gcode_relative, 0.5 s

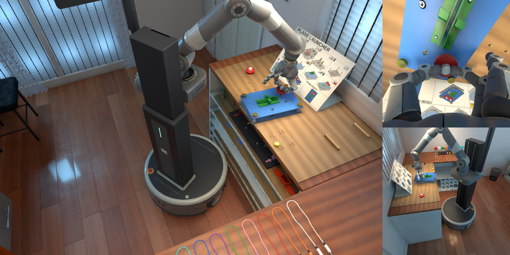R 400 -416 904, 1 4 -100, 25 97 4, 15, tips 0 -21 157, 30 98 176, 0 17 160, -30 108 170. Base. Camera -793 -794 1955, 49 44 -76, 62 -78 -5

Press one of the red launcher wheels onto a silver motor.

G91 G1 X2.3 Y-1.1 Z-4.5 A0.0 B0.0 C0.0 S0.1
